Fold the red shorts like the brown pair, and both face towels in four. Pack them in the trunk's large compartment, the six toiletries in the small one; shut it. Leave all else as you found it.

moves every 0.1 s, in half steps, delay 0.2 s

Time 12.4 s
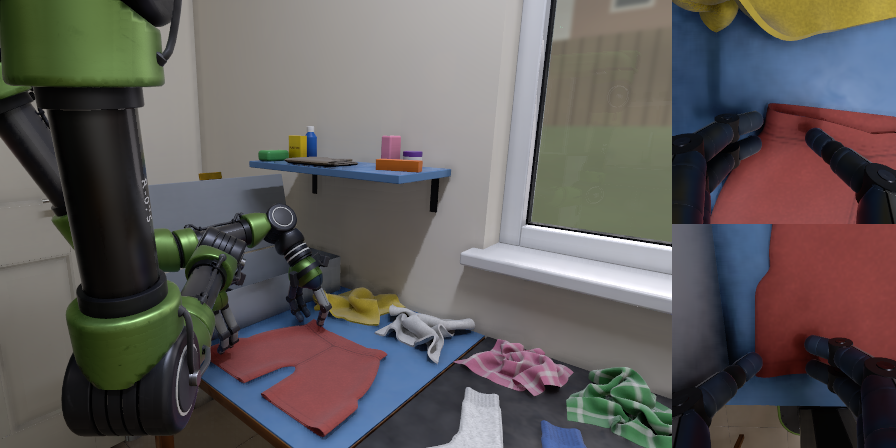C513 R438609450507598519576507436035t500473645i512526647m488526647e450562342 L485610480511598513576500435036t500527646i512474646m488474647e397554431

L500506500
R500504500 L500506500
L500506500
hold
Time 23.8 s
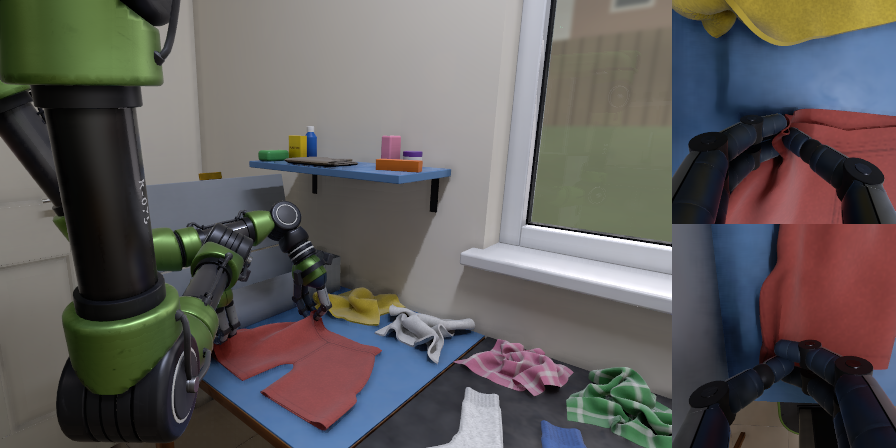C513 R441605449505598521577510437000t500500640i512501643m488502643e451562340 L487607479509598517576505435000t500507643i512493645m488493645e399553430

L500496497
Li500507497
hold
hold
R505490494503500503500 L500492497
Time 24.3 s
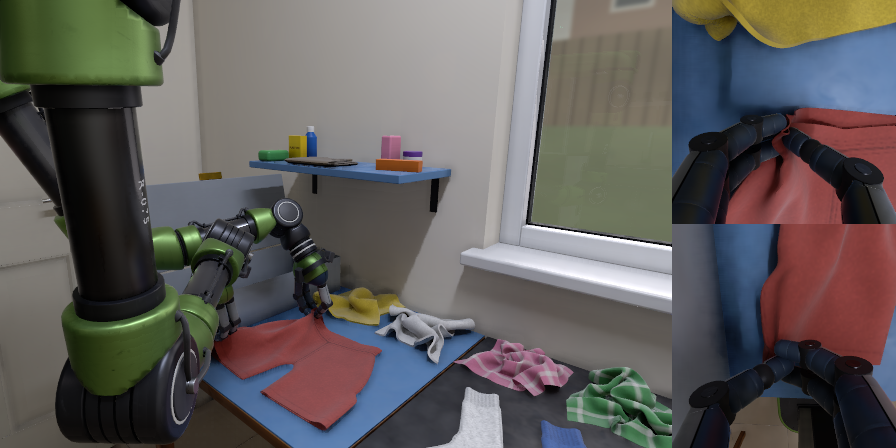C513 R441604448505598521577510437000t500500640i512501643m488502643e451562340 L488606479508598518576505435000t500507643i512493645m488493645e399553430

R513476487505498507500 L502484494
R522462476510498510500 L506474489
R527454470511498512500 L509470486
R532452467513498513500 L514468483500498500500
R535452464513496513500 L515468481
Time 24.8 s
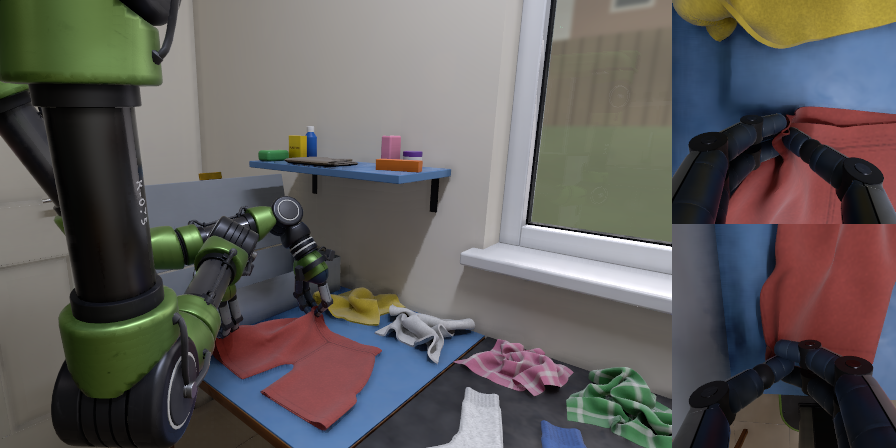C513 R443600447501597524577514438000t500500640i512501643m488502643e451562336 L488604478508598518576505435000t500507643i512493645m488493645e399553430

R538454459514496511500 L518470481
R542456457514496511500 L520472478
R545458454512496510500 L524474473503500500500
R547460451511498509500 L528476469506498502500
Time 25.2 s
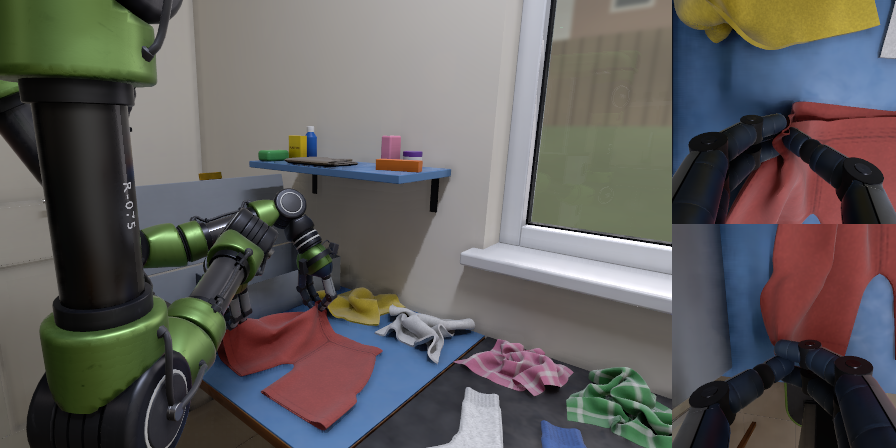C513 R449593441494595531577524440000t500500640i512501643m488502643e450562330 L491599476508598518577505436000t500507643i512493645m488493645e401553430

R550462448508498506500 L531478466509498505500
R554466443506498505500 L534478461511498506500
R555472444506498505500t500493506i500503504m500503504 L536482462511498506500
R540482460t500494506 L527488470
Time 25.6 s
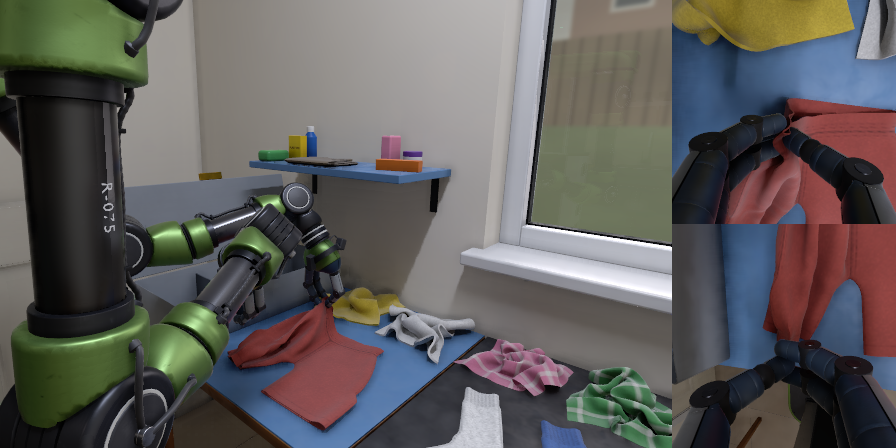C513 R457586434489593536576531443000t500500640i512501643m488501643e447561325 L495595471506598521577509437000t500507643i512493645m488493645e404552428

R522490476m500502503
Rt500502499i500496498m500495498
Rt500509495i500491496m500490495
Rt500503498i500496498m500495497
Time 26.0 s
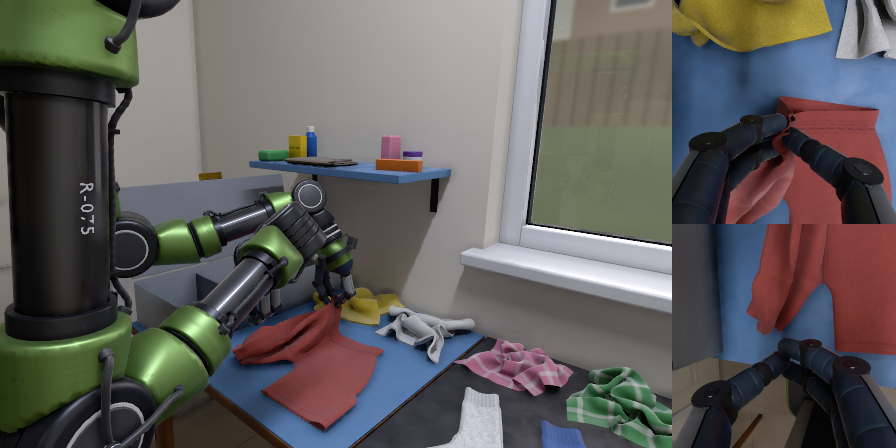C513 R463583428487591538576534444000t500496644i512504646m488504647e444561324 L500594467504597525577513438000t500507643i512493645m488493645e407551427

Rt500499501i500499500m500499499
R496500502500502500500t500498501i500501500
R488504511498506499500t500496501i500503500m500503500 L498498499498500499500
R479510519495512496500t500492501i500508500m500507500 L497498500497502497500
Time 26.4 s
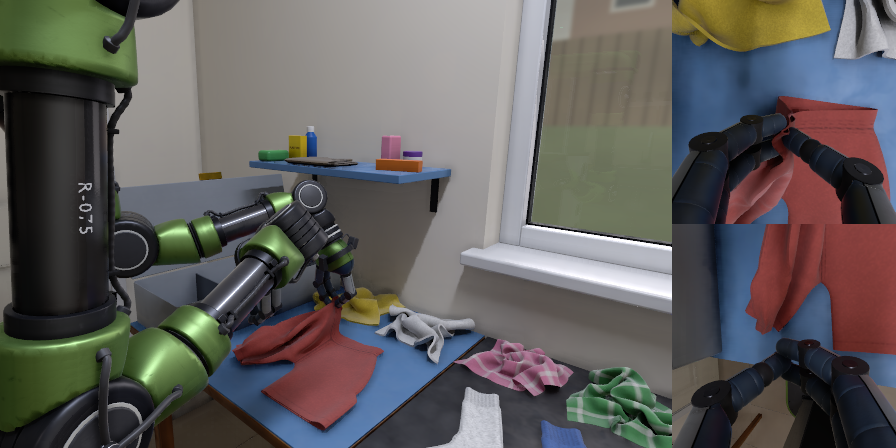C513 R463583428487592538576534444000t500496644i512503646m488503646e444561324 L500594467504597525577513438000t500507643i512493645m488493645e407551427

R474514525494516495500t500487502i500512501m500511501 L497498500495502496500
R469518529492518494500t500491502i500509501m500508501 L497498500495502493500
R469522532492520494500t500490501i500511501m500510501 L497498500495502493500
R469524532492522494500t500494500i500506500 L497498500495502493500
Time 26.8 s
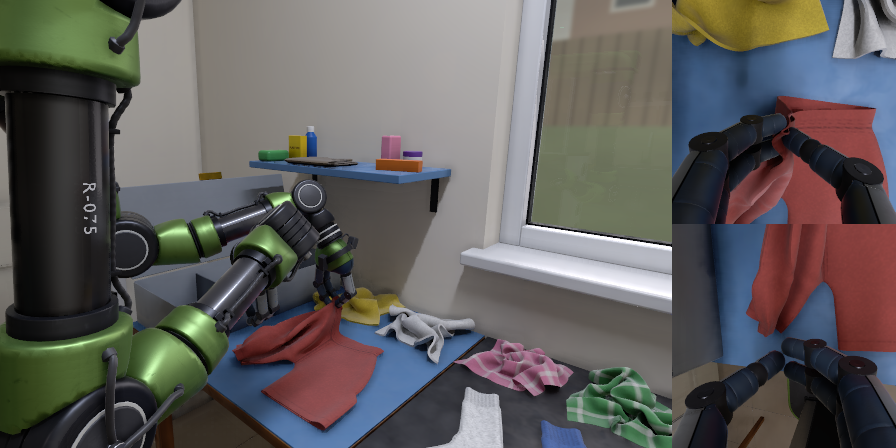C513 R461585431490593536573531439006t500488645i512511646m488510646e446561323 L500594467505597523577511437000t500507643i512493645m488493645e406551427

R470526530492522494500t500492500i500509500m500509500 L497498500495502493500
R470528530492522494500t500496500i500504500m500505500 L497498500492502494500
R472532529491522495500t500492500i500508500m500509500 L498498499492502494500
R475534528492524494500i500506500 L498498499492502494500
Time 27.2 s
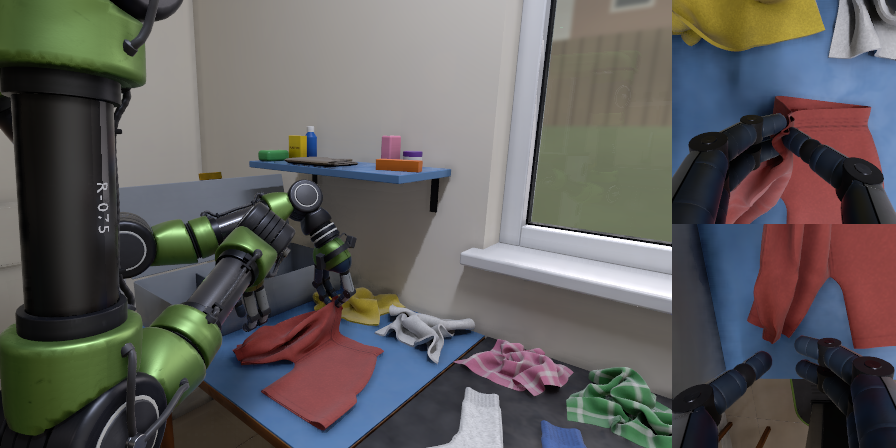C513 R456589436498595532566526430023t500479646i512520647m488519647e448561324 L500594467509597520576506436000t500507643i512493645m488493645e405552428

R477534525492522494500 L498500499495502493500
R480534522491522492500 L497500500495502493500
R481536520491520492500
R483538517491520492500 L497498500497500495500
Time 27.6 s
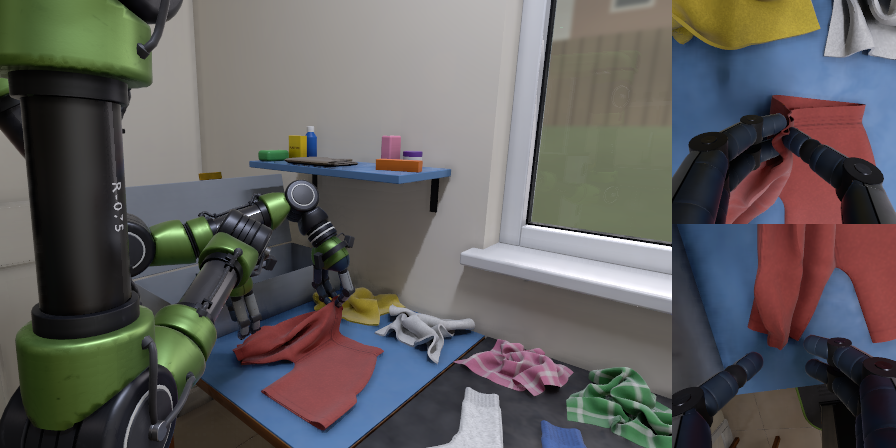C513 R453595440505596528558520421036t500473646i512526647m488526647e450561327 L500594467513598517576501435000t500507643i512493645m488493645e404552428

R485538516493518492500 L498498499497500495500
R487532513495516493500 L498498499495502496500
L498498499497502497500
hold
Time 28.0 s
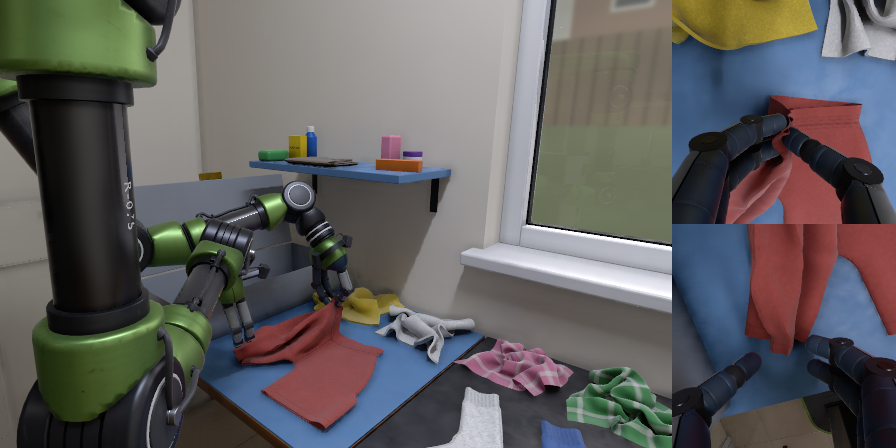C513 R450601443511597522549514414037t500472646i512526647m488527647e451562330 L500594467516598515576498435000t500507643i512493645m488493645e403552428

hold
hold
hold
R500508500
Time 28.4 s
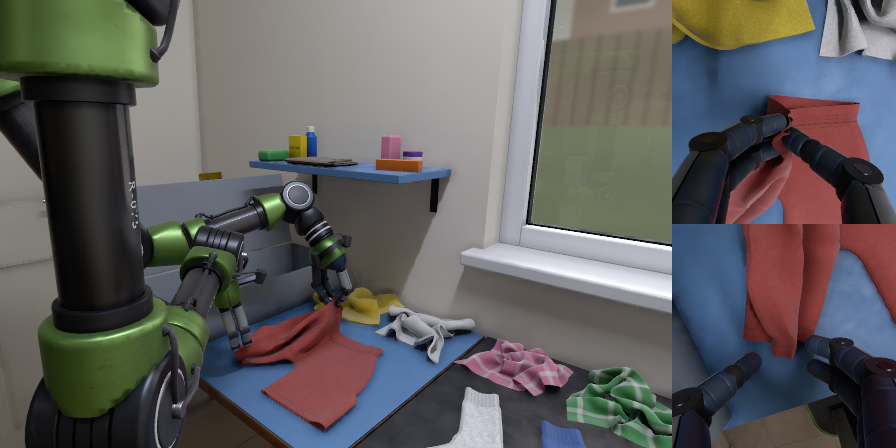C513 R450603444513597521547512412037t500472646i512526647m488527647e451562331 L500594467516598513575497434000t500507643i512493645m488493645e403552428

R502516501
R503524503
R503524503
R503526503
R503524503
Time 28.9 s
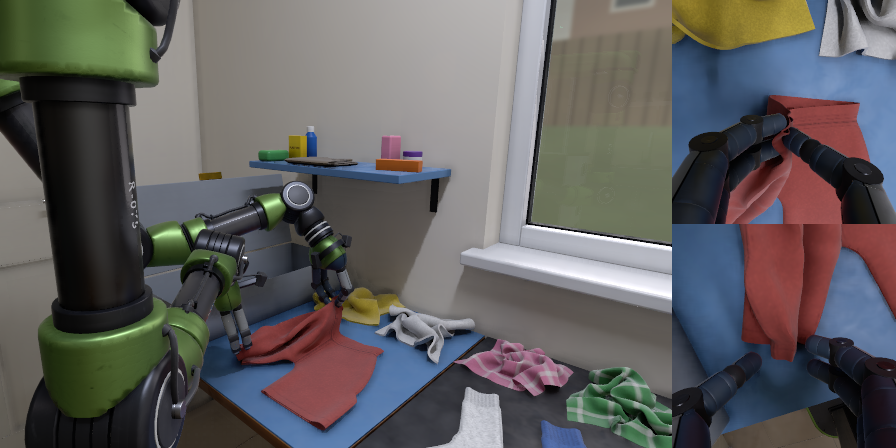C513 R450605444513597521547512413037t500472646i512526647m488527647e451562331 L500594467516598513575497434000t500507643i512493645m488493645e403552428

R502518501
hold
hold
hold
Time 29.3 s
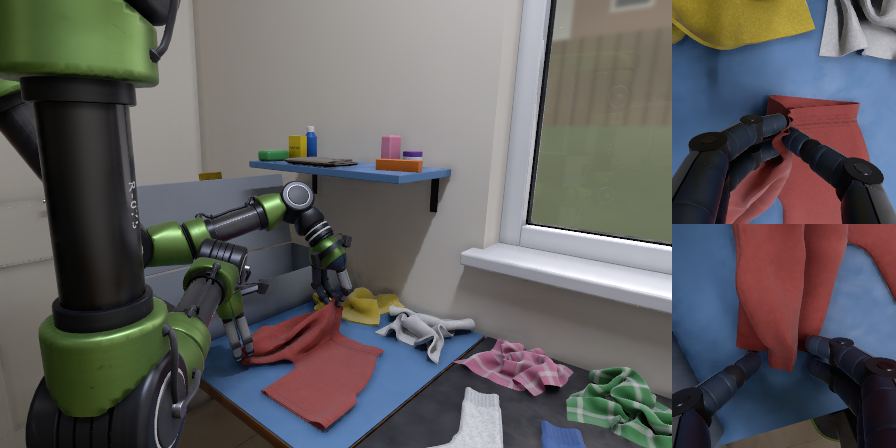C513 R451609445513597521547512412037t500472646i512526647m488527647e451562331 L500594467516598513575497434000t500507643i512493645m488493645e403552428

hold
Rt500503499i500498499m500497499
Rt500509498i500493498m500492498
Rt500504499i500497499m500496499
Rt500509497i500492498m500492498
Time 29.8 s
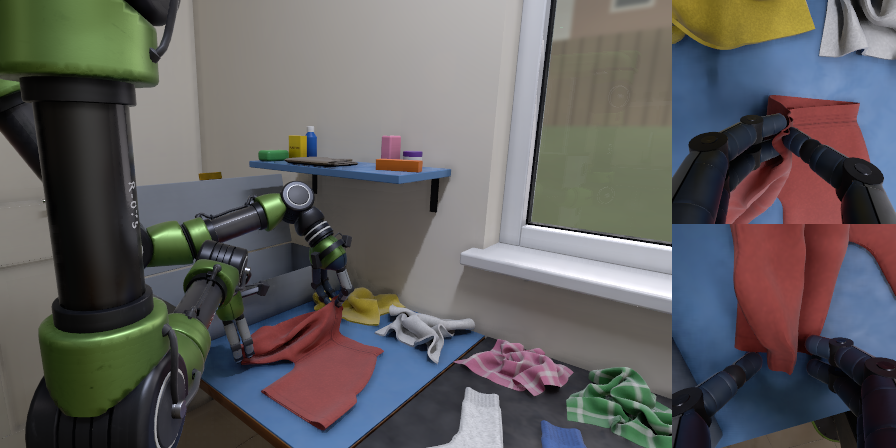C513 R451609444513597521547512413032t500475645i512525646m488524646e451562331 L500594467516598513575497434000t500507643i512493645m488493645e403552428

Rt500499501i500501501m500501501
Rt500507498i500495499m500494499
Rt500498502i500501501m500501501
Rt500505499i500496499m500495499
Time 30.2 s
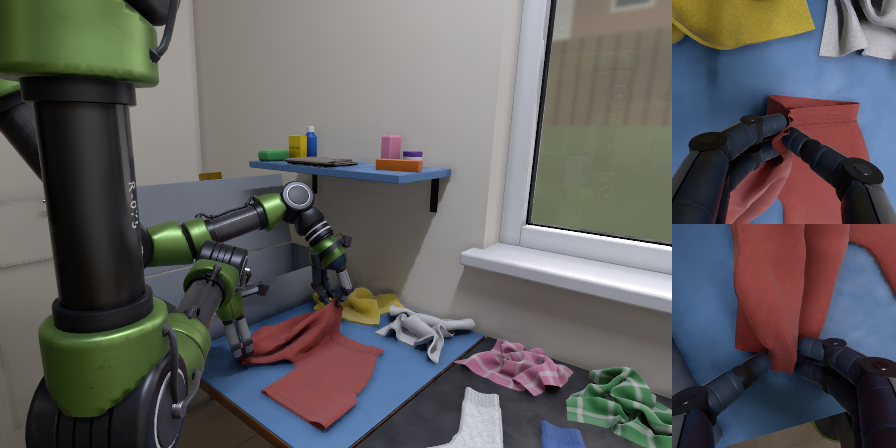C513 R451609444513597521547512413023t500480644i512521646m488520646e451562331 L500594467516598513575497434000t500507643i512493645m488493645e403552428

Rt500498502i500500501m500499501
Rt500505499i500496500m500495499
Rt500516493i500487496m500487495
Rt500525487i500480492m500480491
Rt500524487i500480491m500480491
Rt500515493i500486495m500486495
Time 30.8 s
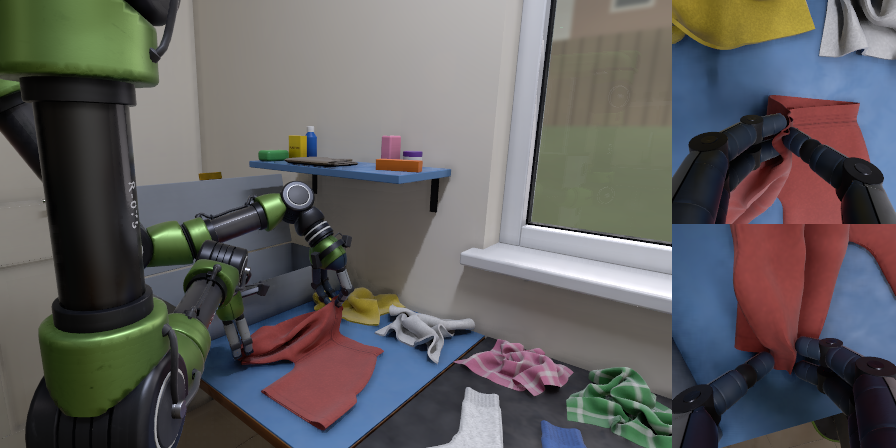C513 R451609444513597521547512413004t500490641i512512644m488511643e451562331 L500594467516598513575497434000t500507643i512493645m488493645e403552428

Rt500514493i500487495
Rt500515493m500487495
Rt500516491i500485493m500485493
Rt500517491
hold
Rm500485493
Rt500517490i500484493m500484493
hold
Rm500484492
Rt500518489i500483492m500484492
hold
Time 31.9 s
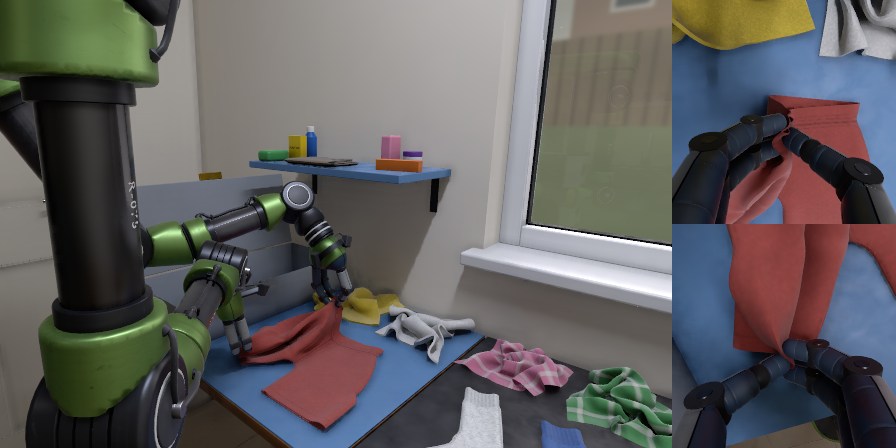C513 R451609444513597521547512413000t500496640i512507644m488505644e451562331 L500594467516598513575497434000t500507643i512493645m488493645e403552428

hold
R499480494503494503500
R499464492505490507500 L500498500
R503448487507484508500
R504444483508482509500
R506440479510480510500 L500498500
R508440478511480512500 L502498501
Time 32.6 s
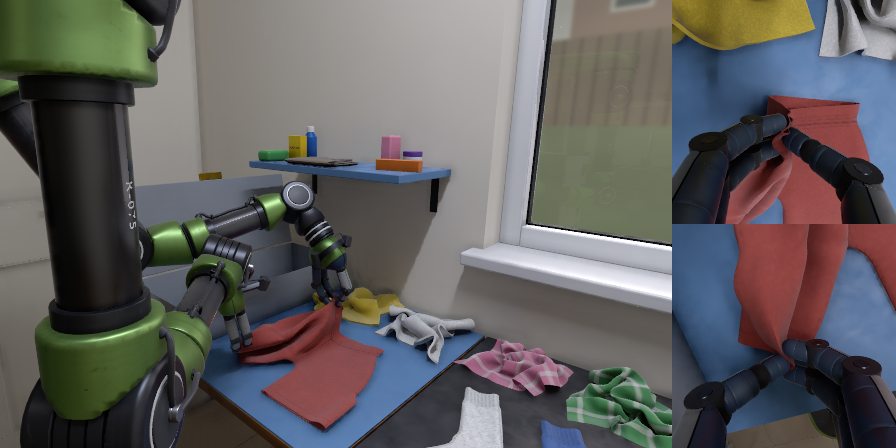C513 R451605444510597523550515415000t500496640i512507644m488505644e450562330 L500594467516598513575497434000t500507643i512493645m488493645e403552428

R513442477511478512500
R517446473511478512500 L502500501502498501500
R521450468511480509500m500483492 L501500498505498504500
R526452465511482506500 L504498495508496506500
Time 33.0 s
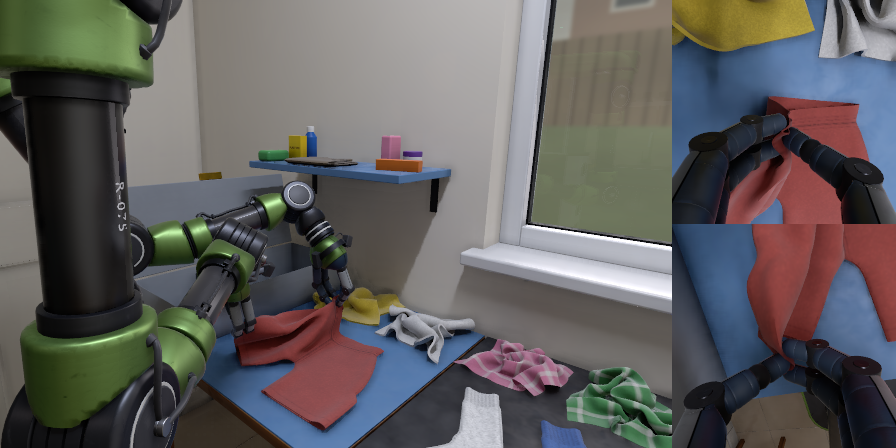C513 R452595440500595530559524423000t500496640i512507644m488505644e449561326 L500594467516598513575497434000t500507643i512493645m488493645e404552429

R532454457509484505500 L508496493512496510500
R539456452509484505500t500519489 L509496492514496511500
R546460447509484505500 L510498490514496511500
R550468445509484505500 L513500487514496511500
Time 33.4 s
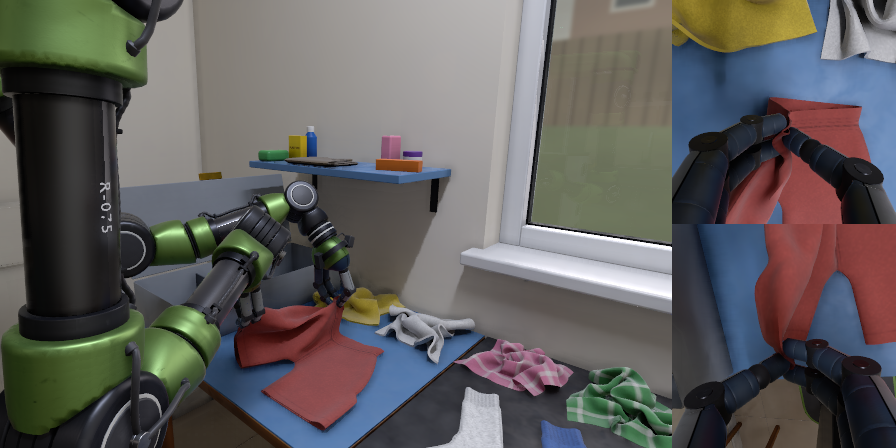C513 R457587435493594535565531431000t500496640i512507644m488505644e446561323 L501594467512598518576502435000t500507643i512493645m488493645e406551428

R551480443509486505500m500483491 L516500487514496511500
R551490446509488502500 L518500484514496511500
R551500446507488501500 L521502481514496511500
R551510446506490499500i500483491 L523504478515496510500
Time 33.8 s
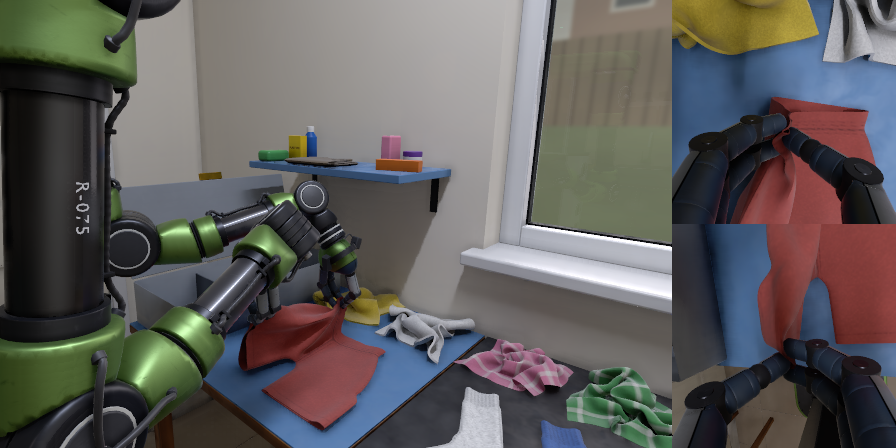C513 R465583427487591539570536438000t500496641i512507644m488505644e442560321 L503594466505597525577512438000t500507643i512493645m488493645e409550427

R551516446506490499500 L527506476515496510500
R551522446504490498500 L530506473514496509500
R549524449504490498500 L530510473514496509500
R547526451504492498500 L529512474514496509500
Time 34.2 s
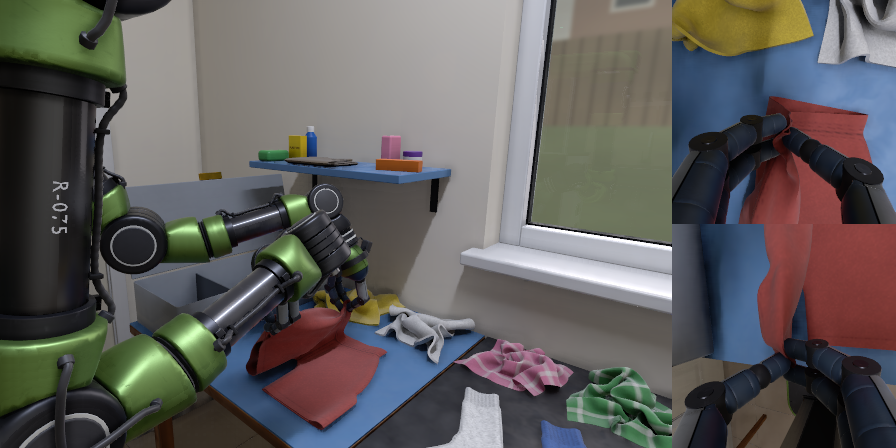C513 R473584419485590542573539443000t500496640i512507644m488505644e439560322 L507595463499595532578521441000t500507643i512493645m488493645e414547425

R545528454506494499500 L526514475512496507500
R541530456504496501500 L523514478512496507500
R537534461503498503500 L522514479511498506500
R535536464 L519516480511498506500
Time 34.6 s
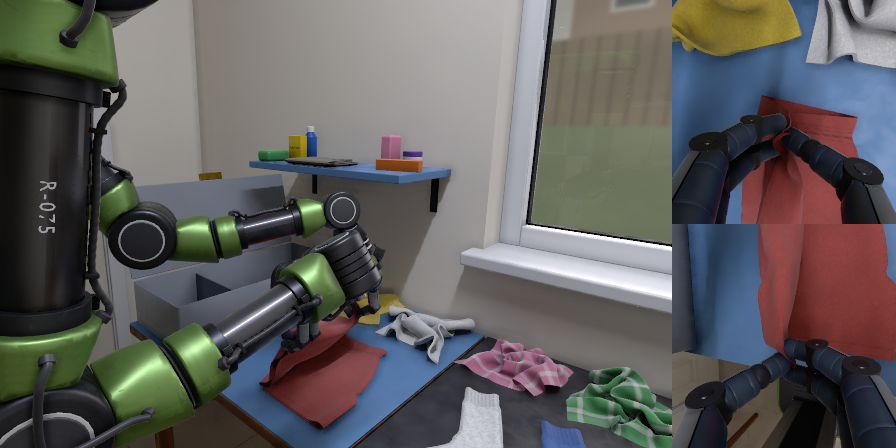C513 R481588411483588544575540448000t500496640i512507644m488505644e437560325 L512597459493592539578529444000t500507643i512493645m488493645e419545423

R533538465502498501500 L519518480511498506500
R531540468503498503500 L517520483511496506500
R527540470 L517520483511496506500
R524538473 L514518486509498505500
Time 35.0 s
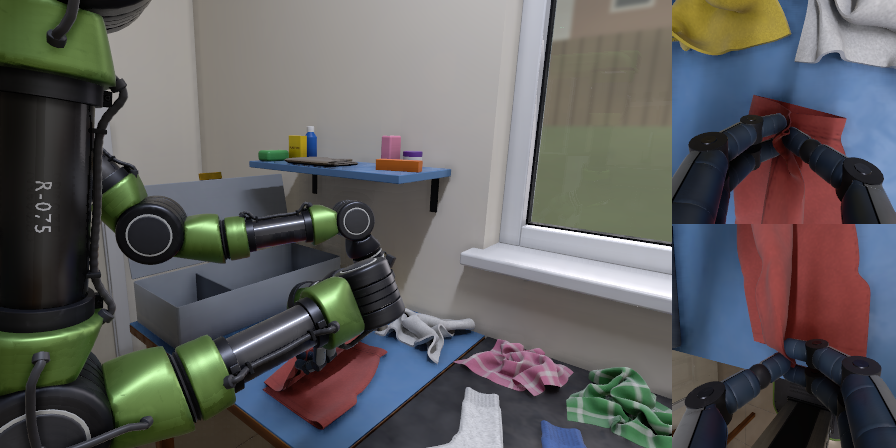C513 R487593406482588545575542449000t500496640i512507644m488505644e437560327 L515599456490590543577535447000t500507643i512493645m488493645e423542421

R516526480502500501500 L509514489
L504506495504500501500
R501504496
hold
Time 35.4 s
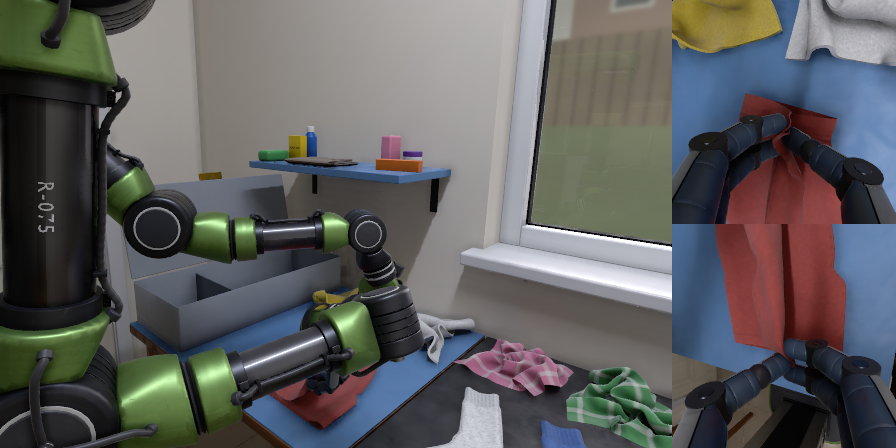C513 R491600402480586546575544450000t500496640i512507644m488505644e438561329 L518602454486587548577540450000t500507643i512493645m488493645e427539419

L497498500
hold
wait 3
L497500503
hold
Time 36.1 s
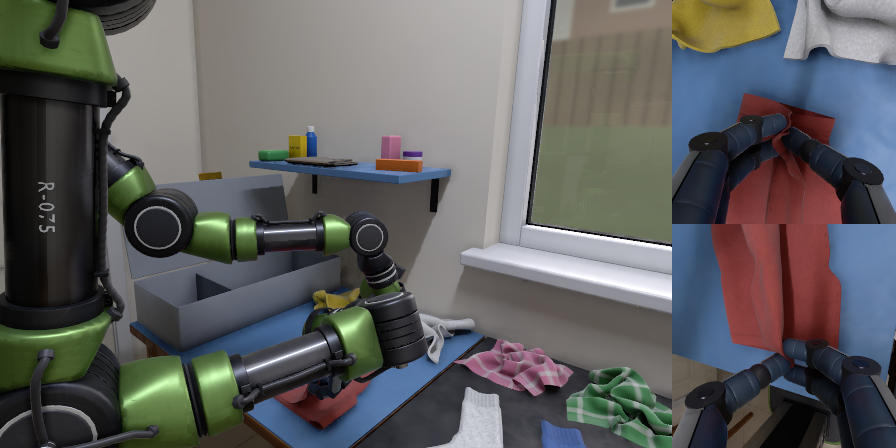C513 R492600402480586546575544450000t500496640i512507644m488505644e438561329 L518603454486586548577540450000t500507643i512493645m488493645e427539419

hold
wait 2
R500508497 L501504496
R501518496 L505510491
R502528494 L509516486500498503500
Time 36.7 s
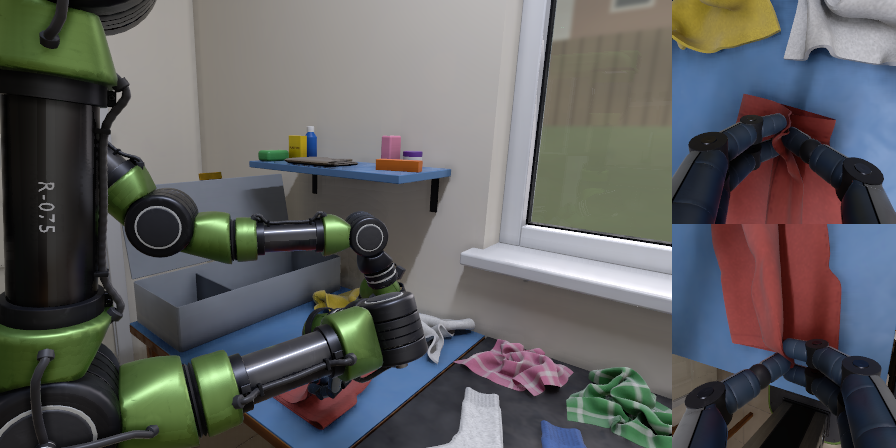C513 R492600402480586546575544450000t500496640i512507644m488505644e438561329 L518603454486587548577540450000t500507643i512493645m488493645e428539419

R502530494 L510518485
R502530494 L511518483
R502530494i500483492 L508518483502500501500
Rt500510494i500491495m500491495 L504512488t500498499i500501499m500502499
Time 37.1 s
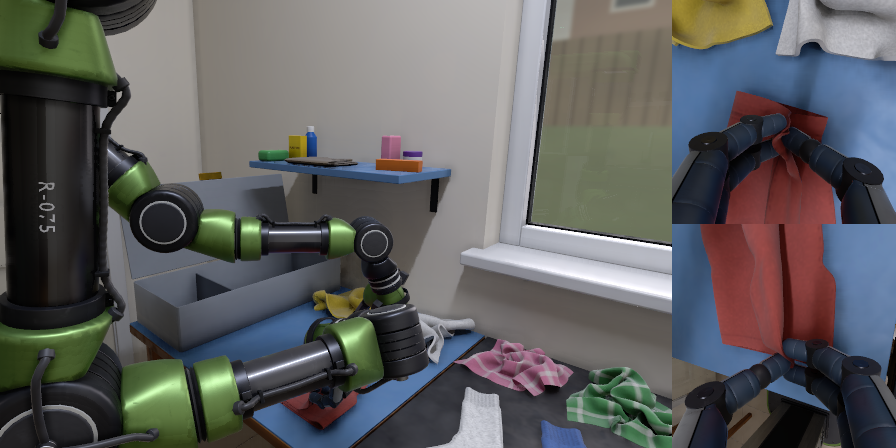C513 R492605401480586546575544450000t500497640i512507644m488505644e439561330 L519606452484586548577542451000t500507643i512493645m488493645e431536419

R500512497t500492502i500507501m500507501 Lt500510502i500490501m500490501
Rt500479505i500517503m500519503 L500502497500500500500t500519502i500482501m500483501
Rt500476505i500520502m500521502 L498498499t500520502i500482501m500482501
Rt500481504i500516502m500517502 Lt500513501i500488501m500488501
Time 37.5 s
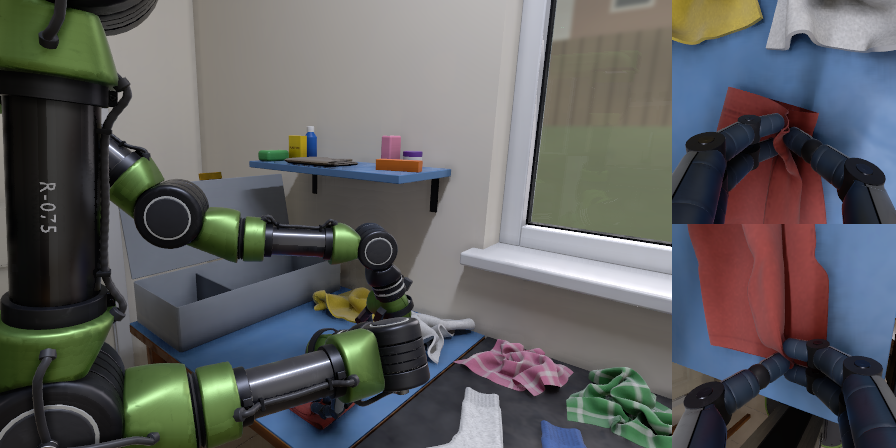C513 R493608400480586546575544450003t500491642i512512645m488511645e439561330 L520608451484586549576542451011t500514644i512486646m488486646e432535418

Rt500492501i500507500m500507500
Rm500502500 Lt500501500
hold
hold
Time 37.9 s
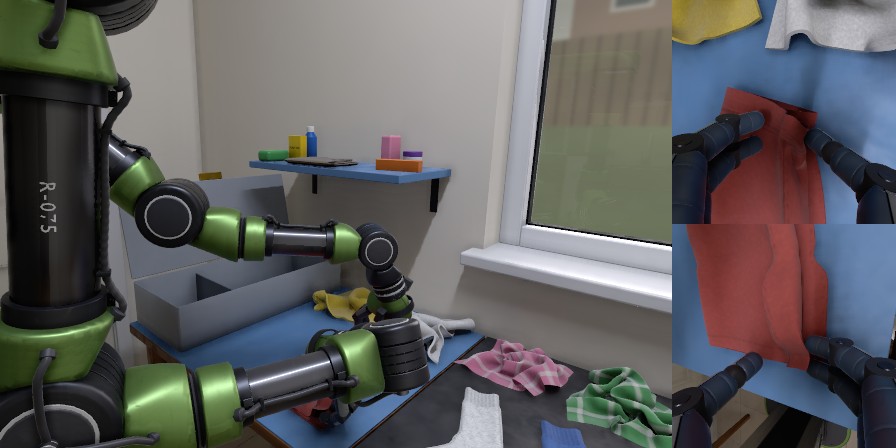C513 R493608400480586546575544450036t500473646i512526646m488526646e439561330 L521608451484586549576542451035t500527645i512475647m488474647e432535418

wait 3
R500498503494502498500t500497500i500503500m500503500 L498500499497500497500i500499500
R502498507487504494500t500496500i500505500m500505500 L498500499495502496500t500501500m500499500
R504500511482504491500t500494500i500507500m500507500 L500500497492502494500
R504500514480504489500t500496500i500504500m500504500 L500500497492504494500t500502500i500498500m500498500
R507500516479504488500t500493500i500507500m500507500 L500500497491504492500
R509500518479506488500t500496500i500504500m500504500 L501500496491504492500
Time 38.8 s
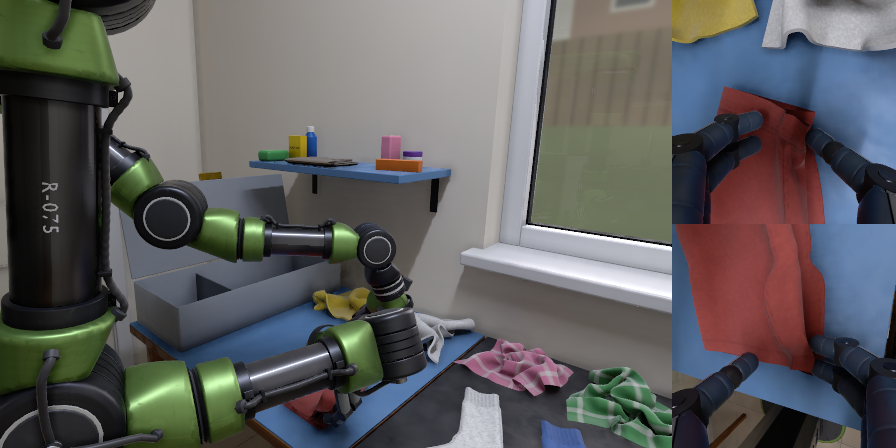C513 R493608401483590541575538446045t500469646i512531646m488531646e439561330 L521608450486587546577539450037t500527645i512474647m488474647e432535419

R514502521479506488500t500494500i500506500m500506500 L501502496489504491500
R515504525480504489500 L503500497489504491500
R522506530483504489500 L501502496488504493500
R524508535485502490500t500499500i500501500m500501500 L501502496488502493500
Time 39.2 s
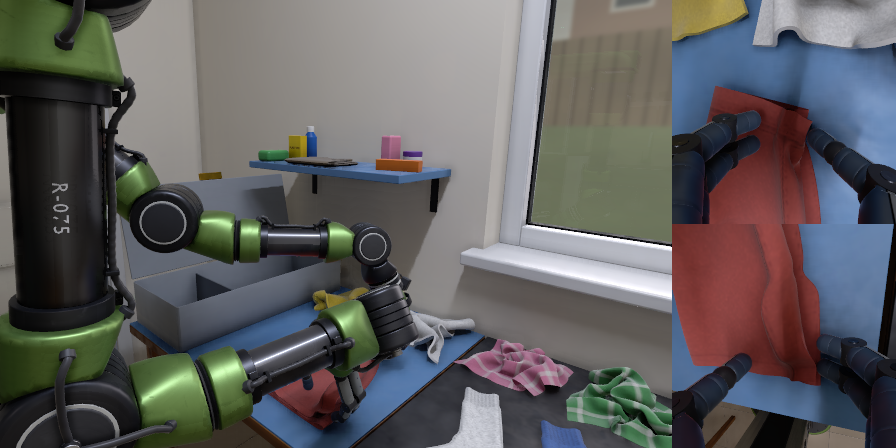C513 R496609405491595529576526440057t500462646i512537646m488537646e442561330 L522608449491591541577533445039t500529645i512472647m488472647e429538420

R522506530488502493500 L501502493489502494500
R518504519489502494500t500501500 L502502491491502495500
R517502504t500504499i500497500m500497500 L504500488493502497500
R519500490t500502500i500498500m500498500 L510498485
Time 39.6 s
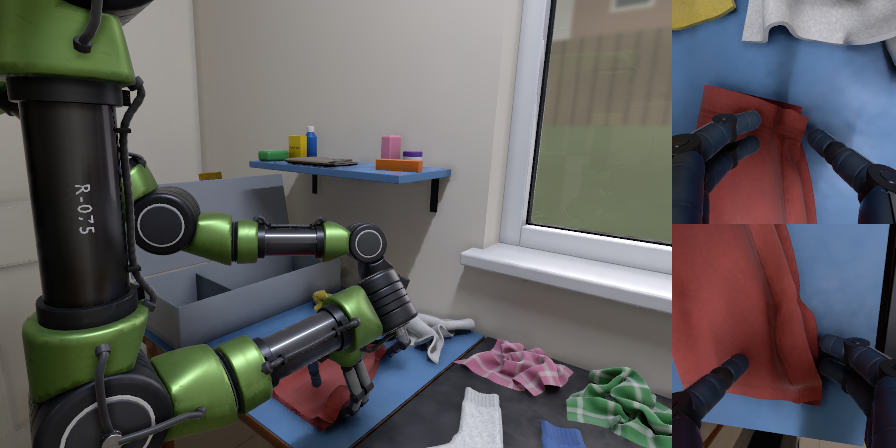C513 R500610409495597522576518437059t500461646i512538646m488538646e447562333 L522609448495593536578527443039t500529645i512472647m488472647e428538421

R526498477t500506499i500495500m500495500 L514498483497502497500
R532496470t500501500i500498500m500498500 L516498480
R536496465t500504500i500497500m500497500 L516498480
R536496465498500499500t500500501i500500501m500499500 L512498482498500499500
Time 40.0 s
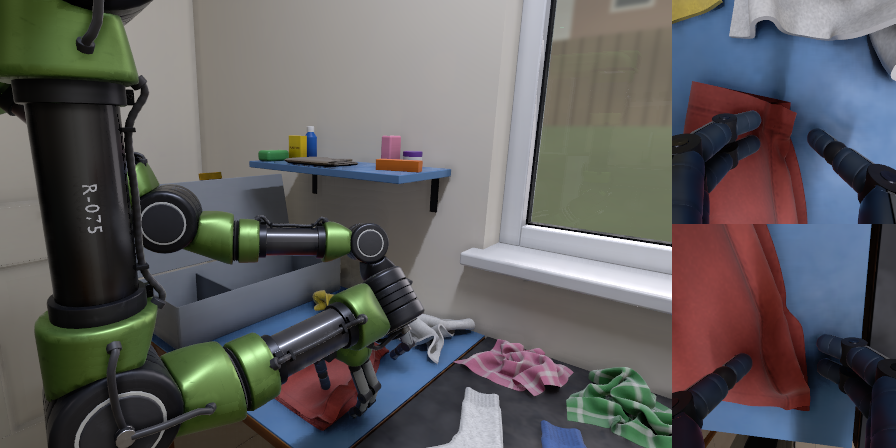C513 R504610407496598521576516437051t500466645i512534646m488534646e449562334 L525609446496594534577524441039t500529645i512472647m488472647e429537420

R530494470 L509496486497500497500
R525492476t500500501i500499500 L503496490
R517488483501500498500m500499500 L498490493497502495500
R511484486503500497500t500501500 L494482495495502493500
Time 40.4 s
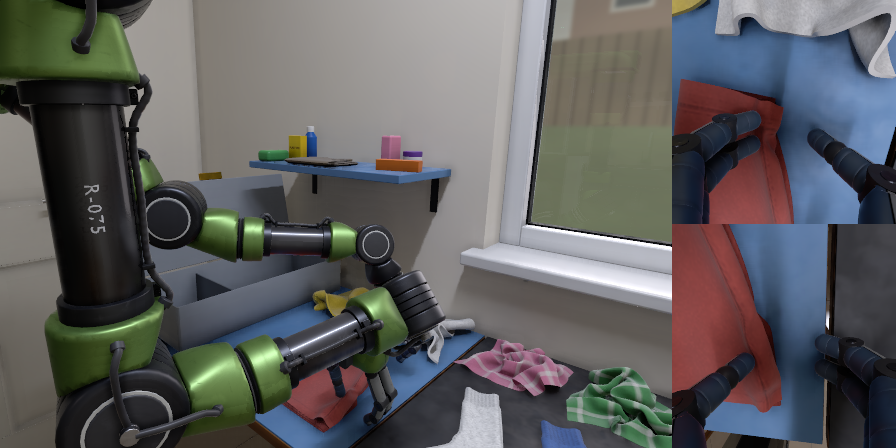C513 R509610402497598520576516437051t500466646i512534647m488533647e450562335 L527609444497594533577524441039t500529645i512472647m488472647e431536420

R507478488i500498500 L491474495493502492500
R505472491t500501499i500499500 L490466497493502492500
R503468493501500498500t500505499i500497500m500497500 L488462496495502493500
R502466494503500497500t500501500i500499500m500499500 L487460497495502493500
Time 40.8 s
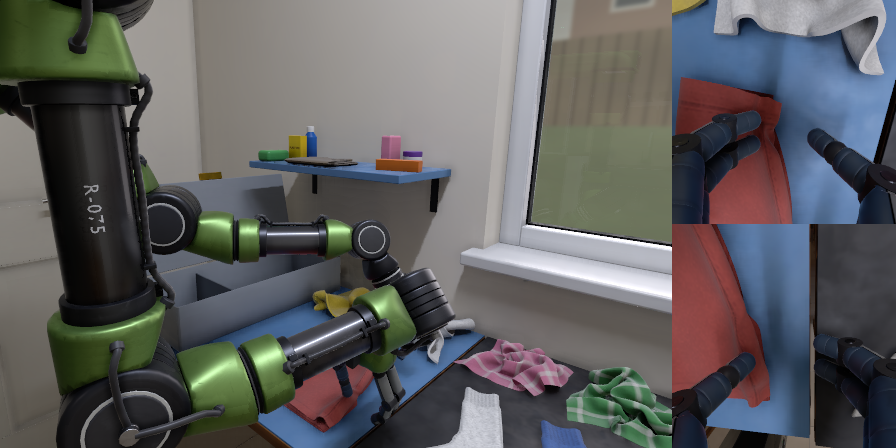C513 R511607400498598521576516437048t500467646i512532647m488533647e450562335 L526606443501595531577519440039t500529645i512472647m488472647e428539420

R499466494t500504500i500497500m500497500 L485458496494502495500
R498468496t500499500i500499500m500499500 L486460499494502495500
R498476496 L488470498
hold
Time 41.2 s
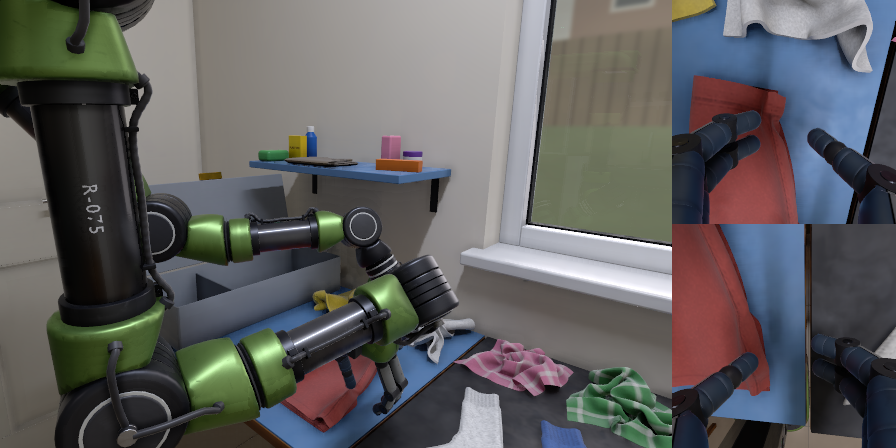C513 R512602399499597523576516437043t500470645i512530647m488531647e450562335 L525600442504596528577514438039t500529645i512472647m488472647e424542420

L496492499
hold
R499498502
hold
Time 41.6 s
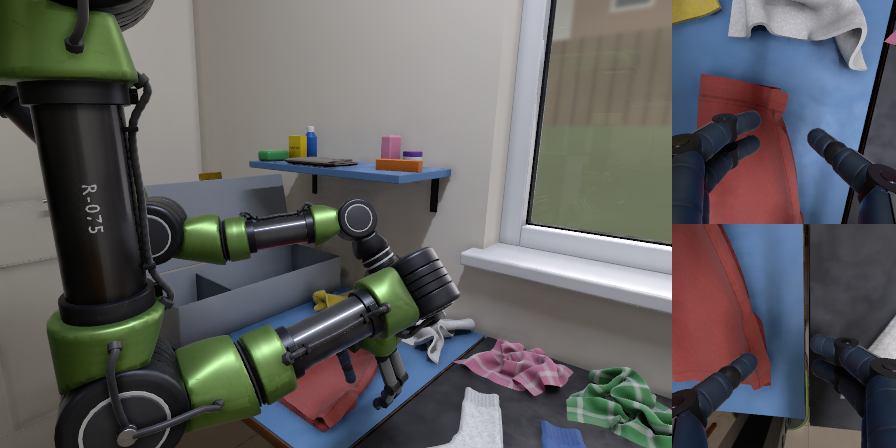C513 R512600399499597523576515437045t500469645i512530647m488531647e450562335 L524598442505596527577513438039t500529645i512472647m488472647e423543420

hold
R497498500
hold
R496498502
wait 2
R497498500
hold
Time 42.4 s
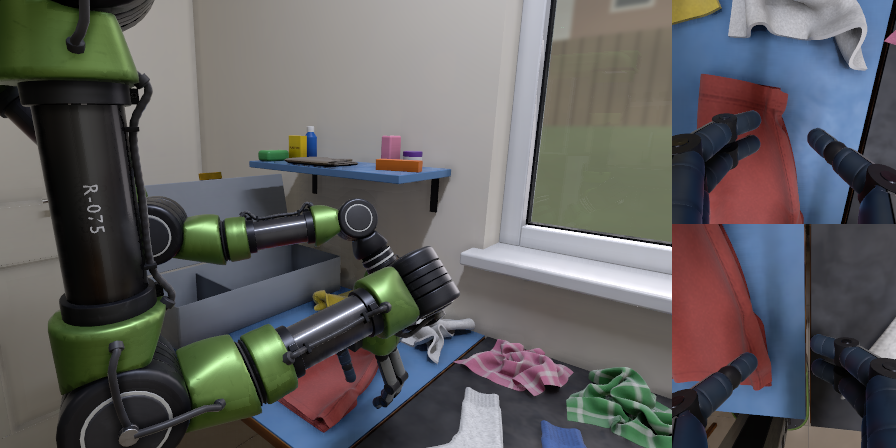C513 R512600399499597523576515437045t500469645i512530647m488531647e450562335 L524598442505596527577513438039t500529645i512472647m488472647e423543420

hold
R496492505501492493500 L483492505501504498500
R497488510503482487500t500501500i500499500m500499500 L470486509501508498500
R495484516504474480500 L454482512501510498500
R494482521505470475500 L447480514501512498500
R492482522506468474500 L443480513503514500500
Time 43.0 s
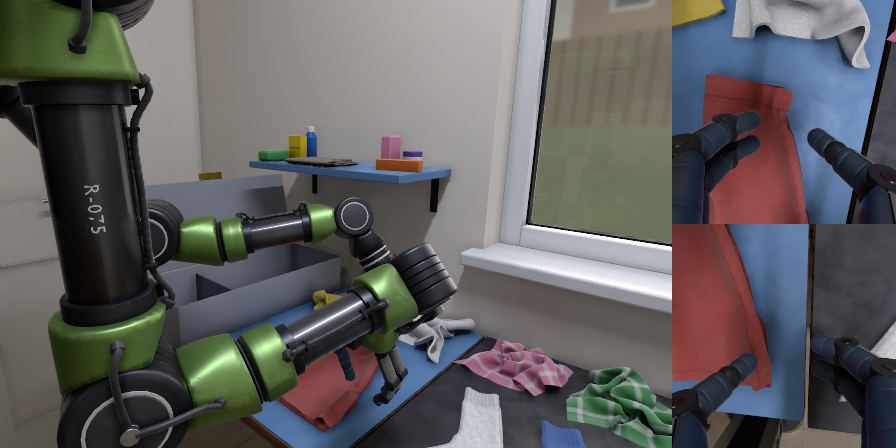C513 R512599401502597524581512443044t500469645i512530647m488530647e450562335 L521596443507596527575513436039t500529645i512472647m488472647e419545420

R493482525504464473500 L439478515503516500500
R491482526504462473500m500499500 L435478514503516500500
R492484529505462471500 L431478516503516500500
R489486532505460471500t500504499i500497499m500497499 L426478515501516498500
